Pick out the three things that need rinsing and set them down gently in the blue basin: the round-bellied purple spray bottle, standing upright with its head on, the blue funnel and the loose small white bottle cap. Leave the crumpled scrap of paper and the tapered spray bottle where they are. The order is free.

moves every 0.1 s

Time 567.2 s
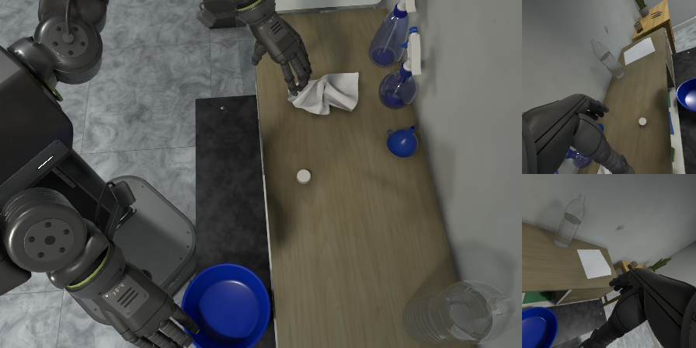C566 R461635260500600500575500434081t513490603i518589604m503590605r489590602l476588586e381577234 L499649363500600500425500566081t513510603i518411604m503410605r489410602l476412586e429599430

R498499500 L499499500m500501500r500501500
L502506496500499500500t500494501i500506501m500506500r500506500l500504502
L506517489500498500500t500489501i500511501m500512500r500512500l500509504
L512531481500496500500t500489501i500513501m500512500r500512500
L518543475500495500500t500488500i500511500m500512500r500512500
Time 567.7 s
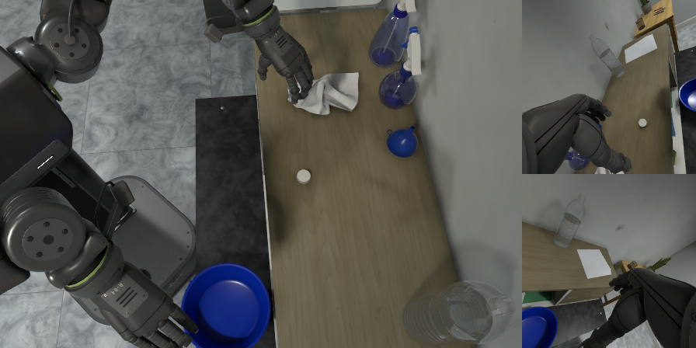C566 R461635260500600500575500434081t513490603i518589604m503590605r489590602l476588586e380577234 L501653360500600500423500564067t513501605i518422606m503421605r489421602l476420589e433599429

L521551470500494499500t500494500i500502500m500501500r500505500l501505502
L523555468500493499500t501483500i500507500m500504500r500504500l501506502
L522557467500493499500t500498500i500502500
L522558468500493499500t500489500i500506500m500505500
L519557471500494499500t499505500i500499500m500502500
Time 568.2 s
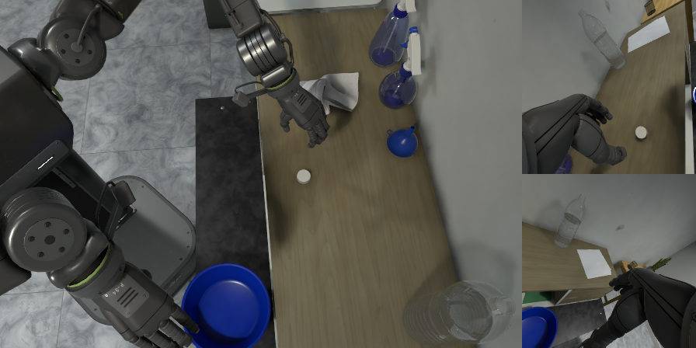C566 R461635260500600500575500434081t513490603i518589604m503590605r489590602l476588586e380577234 L512679346499600500417499556045t513487605i518430606m503428605r490427602l477426592e456610422

L516554475500494499500
L511548482
L507540489
L503528494
L500515498500499499500
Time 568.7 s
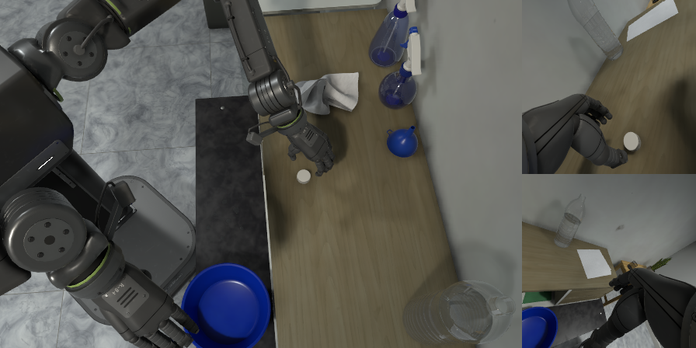C566 R461635260500600500575500434081t513490603i518589604m503590605r489590602l476588586e380577234 L516697339500600500415499552052t512493605i518428606m503429605r490428602l477427592e467624416

hold
hold
hold
hold
hold
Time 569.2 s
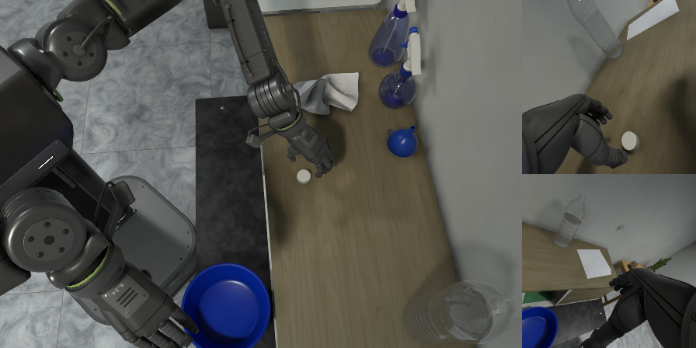C566 R461635260500600500575500434081t513490603i518589604m503590605r489590602l476588586e380577234 L516698339500600500414500552052t512493605i518428606m503429605r490428602l477427592e467625416

hold
L499498500
hold
hold
hold
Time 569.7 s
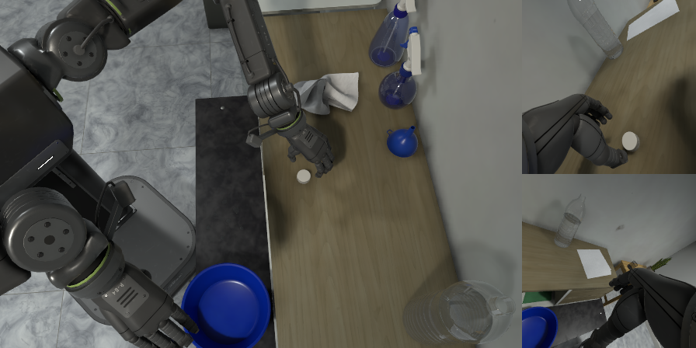C566 R461635260500600500575500434081t513490603i518589604m503590605r489590602l476588586e380577234 L516697339500600500414500552052t512493605i518428606m503429605r490428602l477427592e467625416

L498509499t500498500i500502500m500503500r500503500l500504500
L497520498t500497500i500504500m500505500r500505500l500505500
L497529498r500505500
L498530499t500497500i500503500
L498526500t501496500
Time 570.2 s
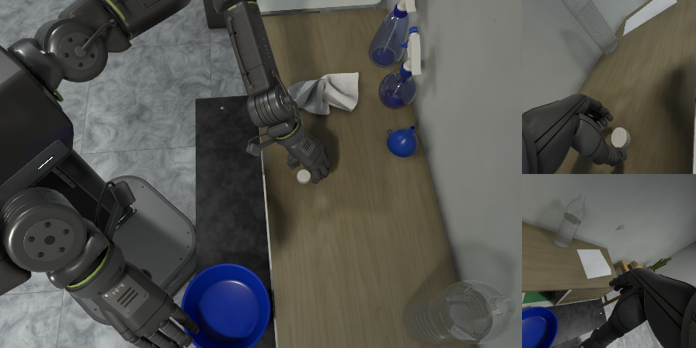C566 R461635260500600500575500434081t513490603i518589604m503590605r489590602l476588586e380577234 L516707339500600500414500552044t512489605i518432606m503433605r490433602l477432592e469629414

L498519500t501486498i500507499m500504499
L498511500t500498500i500502500m500501500
Lt500502500i500499500m500499500
Li500497500
hold
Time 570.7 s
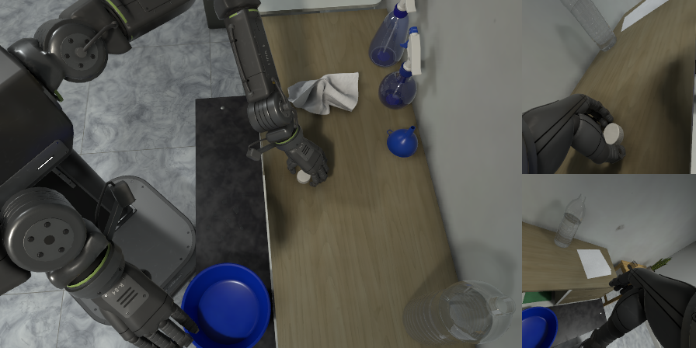C566 R461635260500600500575500434081t513490603i518589604m503590605r489590602l476588586e380577234 L516711339500600500414500552041t513487605i518434605m503434605r490433602l477432592e469632413

Lt500502500
hold
Lt500494500i500505500m500505500r500505500l500505500
Lt500495500
Lt500495500i500505500m500505500r500505500l500505500
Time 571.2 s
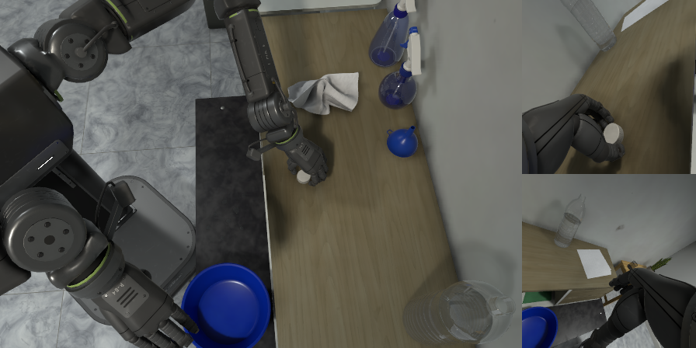C566 R461635260500600500575500434081t513490603i518589604m503590605r489590602l476588586e380577234 L516711339500600500414500552034t513483605i518438605m503438605r490437602l477436592e469632413

Lt500495500i500505500m500505500r500505500l500505500
Li500505500m500505500r500505500l500505500
Lt500495500i500505500m500505500r500505500l500505500
Lt500500499i500503500m500501500r500505500l500505500
Lt500494498r500504500
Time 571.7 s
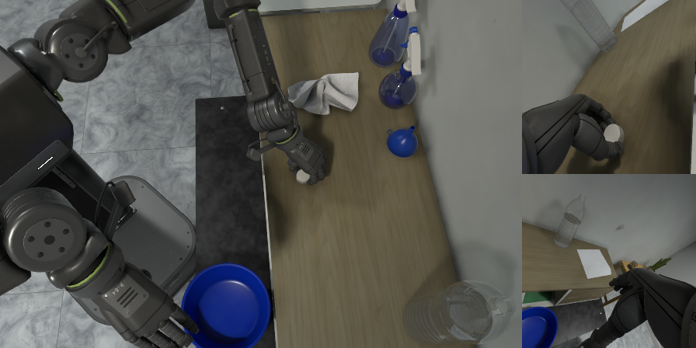C566 R461635260500600500575500434081t513490603i518589604m503590605r489590602l476588586e380577234 L516711339500600500414500552027t513482605i518442606m503442606r490444602l477443592e469632413

Lt501488497i500504499m500502499
Lt501484496i500506498m500503498
L499495500t501486497m500504498
L499487500i499508498m500505498r500501500l500501500
L499480500t501488497
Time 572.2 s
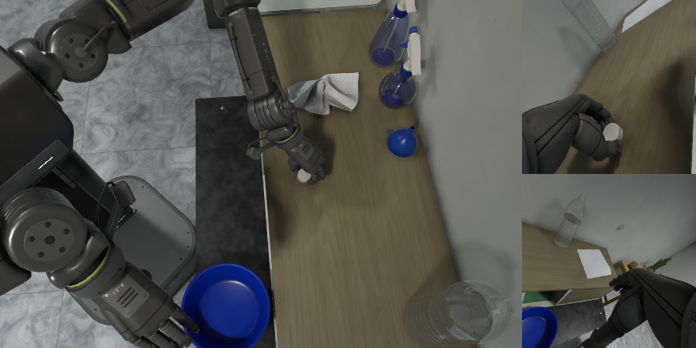C566 R461635260500600500575500434081t513490603i518589604m503590605r489590602l476588586e380577234 L516709339500600500414500552025t513478604i518442605m503441605r490446602l477445592e469631413

L499476500
L498478499
hold
hold
L499498500
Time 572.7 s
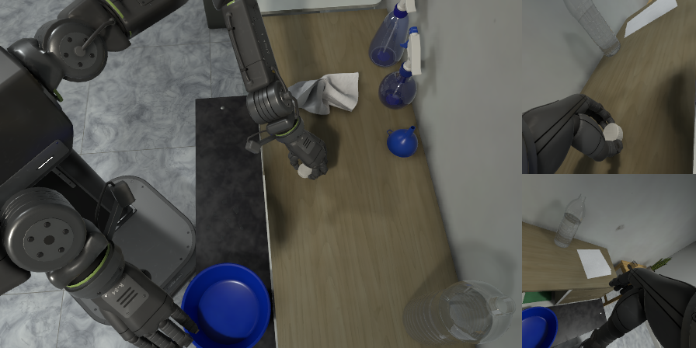C566 R461635260500600500575500434081t513490603i518589604m503590605r489590602l476588586e380577234 L516702339500600500414500552025t513478604i517442605m503441605r490447602l477445592e468628415

hold
hold
L488499492500502500500
L477498483500503500500
L464498473500505500500
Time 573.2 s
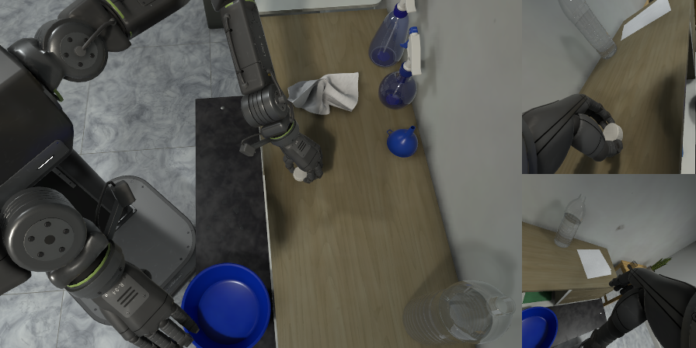C566 R461635260500600500575500434081t513490603i518589604m503590605r489590602l476588586e380577234 L511702336500600500415500553025t513478604i517442605m503441605r490447602l477445592e468628414

L455498466499505500500
L449499462499506500500
L446501459500507500500
L446504458500507500500
L448509457500507500500e515541470
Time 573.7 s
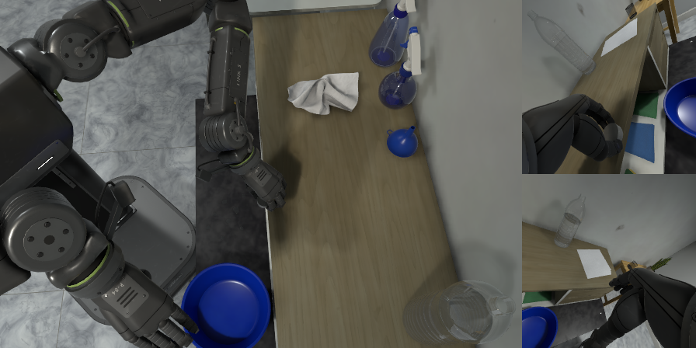C566 R461635260500600500575500434081t513490603i518589604m503590605r489590602l476588586e380577234 L493703321500600500420500560025t513478604i517442605m503441605r490447602l477445592e472638409

L453519457500507500500t500488497i500508498e514546465
L460530456500508500500
L467540457499507500500
L473546459499507500500
L476549460500506500500
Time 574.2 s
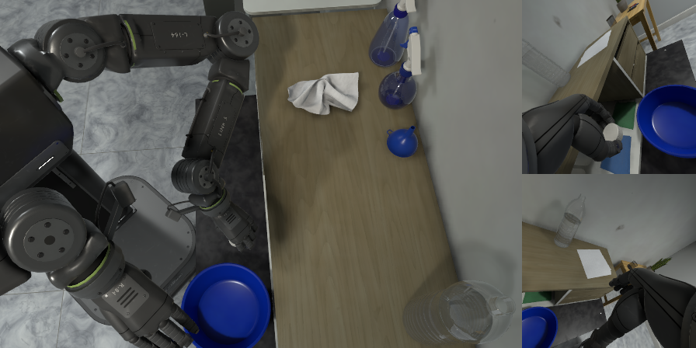C566 R461635260500600500575500434081t513490603i518589604m503590605r489590602l476588586e380577234 L476716303500600500427500568025t512478604i517442605m503441605r490447602l477445592e476659393

L478551461500506500500
L479551461500506500500
L480552461500506500500e488536460
L481553461500506500500e486533459
L481553461499505500500e483531458
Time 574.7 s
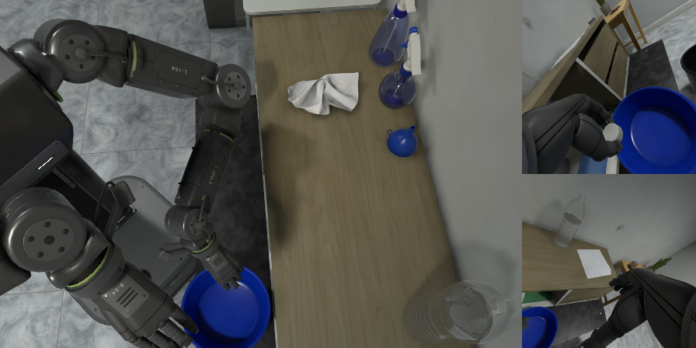C566 R461635260500600500575500434081t513490603i518589604m503590605r489590602l476588586e380577234 L467740285500600500434499575025t512478604i517442605m503441605r490447602l477445592e471676376

L481553462499505500500e480529459
L481553463499505499500e477527458
R499500500 L482554464500505499500
L483556466500505500500
L486556471500504500500
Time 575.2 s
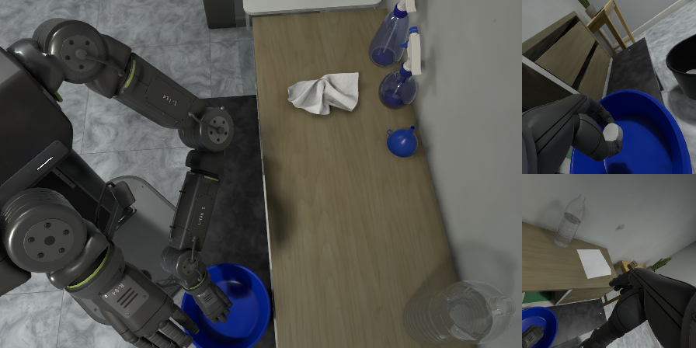C566 R461635260500600500575500434081t513490603i518589604m503590605r489590602l476588586e381577234 L459763269500600500439499579025t512478604i517442605m503441605r490447602l477445592e461688358

L489554478
L493550487
L497544495499501500500
L500535499e482506480
L500526501
